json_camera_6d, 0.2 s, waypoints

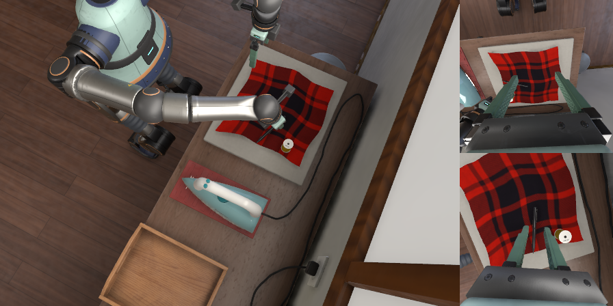R 146 -101 1133, 24 6 97, 66 72 -21, 32. L 86 -297 1046, -1 28 96, 44 -86 26, 80. Camera 2002, 1 -28 -96
{"right": {"position": [0.146, -0.101, 1.133], "rotation": [0.714, -0.688, -0.130, 0.658, 0.723, -0.210], "gripper": 0.032}, "left": {"position": [0.086, -0.297, 1.046], "rotation": [-0.896, -0.429, 0.115, 0.444, -0.858, 0.258], "gripper": 0.080}}

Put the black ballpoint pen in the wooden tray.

{"right": {"position": [0.142, -0.093, 1.151], "rotation": [0.703, -0.699, -0.127, 0.671, 0.712, -0.207], "gripper": 0.032}, "left": {"position": [0.086, -0.297, 1.046], "rotation": [-0.896, -0.429, 0.114, 0.444, -0.858, 0.258], "gripper": 0.080}}
